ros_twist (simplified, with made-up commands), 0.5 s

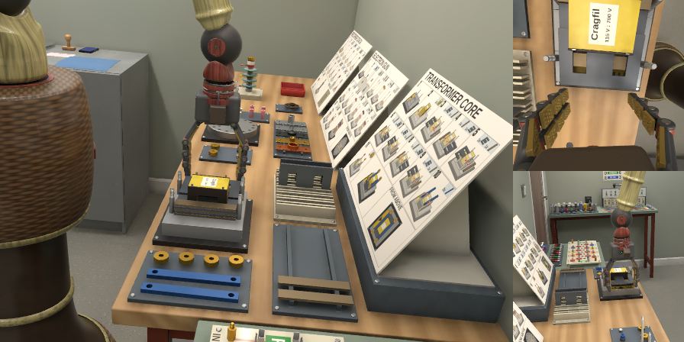R 431 -255 61, 0 0 -100, -95 32 0, 100. Base. Camera 113 -1156 498, 39 83 -41, 92 -39 9

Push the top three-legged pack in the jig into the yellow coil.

twist: {linear: {x: -0.026, y: -0.055, z: 0.000}, angular: {x: 0.00, y: 0.00, z: 0.00}}
gripper: {position: 0.100}
cmd_vel: {linear: {x: 0.000, y: 0.000}, angular: {z: 0.000}}
